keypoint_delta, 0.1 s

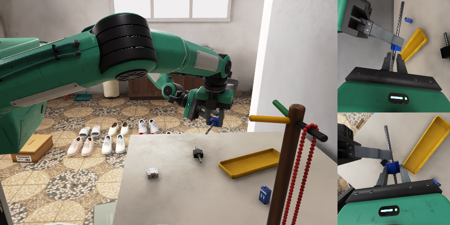R 158 348 777, 9 98 19, 90 1 -43, 33. L 167 348 823, 72 24 -65, -23 97 11, 17. Camera 500, 0 37 93, 100 0 0

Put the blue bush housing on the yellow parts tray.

R500500500509499495492499503 L499500500496518502504482497
